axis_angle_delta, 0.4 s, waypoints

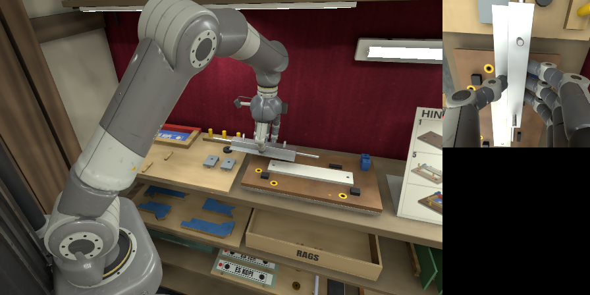R 616 138 100, -2 1 -100, 77 63 -1, 24, tips 0 -24 175, 30 23 178, 0 23 177, -30 23 178. Camera 116 -448 582, 42 73 -54, 85 -52 -5

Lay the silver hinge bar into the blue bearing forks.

position: 10.1 -6.5 0.2; rotation: -0.77 -0.63 -0.03 0.9; gripper: 0.9; thumb: 0.0 2.5 -1.1; index: 0.0 -1.5 -0.5; middle: 0.0 -1.2 -0.4; ring: 0.0 -1.4 -0.5
